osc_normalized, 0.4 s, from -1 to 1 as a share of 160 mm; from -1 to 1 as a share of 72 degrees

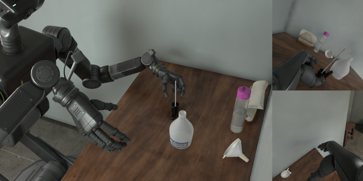R 548 -176 375, 53 55 -65, 63 -76 -13, 96, tips 15 -12 123, 21 106 124, 4 106 125, -13 107 122, -28 104 102. L 533 331 73, 36 -87 -34, -93 -34 -10, 31, tips 15 -15 124, 15 -79 125, 6 -44 74, -10 -40 67, -22 -39 60. Camera 864 -711 990, -34 69 -63, 91 41 -4

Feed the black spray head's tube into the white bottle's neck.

[0.000, 0.000, 0.000, 0.000, 0.000, 0.000, -1.00, 0.000, 0.000, 0.000, 0.000, 0.000, 0.000, 0.000, 0.000, 0.000, 0.000, 0.000, 0.000, 0.000, 0.000, 0.000, 0.003, -0.005, -0.003, 0.000, 0.000, 0.000, 0.34, 0.000, 0.000, 0.000, 0.000, 0.000, 0.000, 0.000, 0.000, 0.000, 0.000, 0.000, 0.000, 0.000, 0.000, 0.000]
